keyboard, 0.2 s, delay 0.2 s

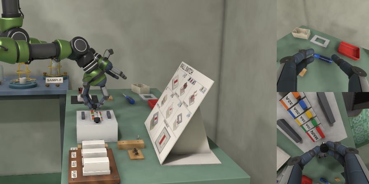R -163 370 1401, -1 98 21, -97 -6 24, 14, tips 0 -14 145, 12 17 146, -12 16 146. L -84 327 1805, 68 57 45, 55 0 -83, 44, tips 0 31 145, 12 -31 146, -12 -30 146. Base. Camera 468, 0 22 98, 100 -2 0

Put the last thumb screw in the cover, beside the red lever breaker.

R> a1 f3 e8 x14
